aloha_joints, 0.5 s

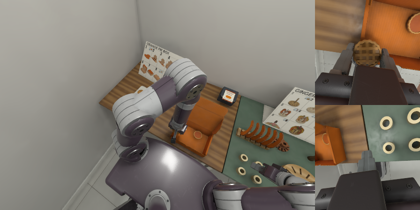R joints 56 38 -2 139 -107 -30 55, 298 -352 171, 37 31 -88, 1 -94 -33, 0. L joints -31 17 41 122 31 -11 -1, 300 67 116, 18 0 -98, -1 -100 0, 57. Torso joints 815. Base. Camera 0 33 837, 46 27 -84, 50 -87 0
[-0.548, 0.291, 0.713, 2.138, 0.548, -0.184, -0.010, 0.61, 0.981, 0.657, -0.035, 2.418, -1.863, -0.524, 0.958, 0.00, 0.815, 0.000, 0.000, 0.000]

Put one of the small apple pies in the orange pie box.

[-0.610, 0.701, 0.494, 1.879, 0.764, -0.202, -0.169, 0.59, 0.982, 0.655, -0.034, 2.420, -1.861, -0.525, 0.954, 0.00, 0.815, 0.000, 0.000, 0.000]
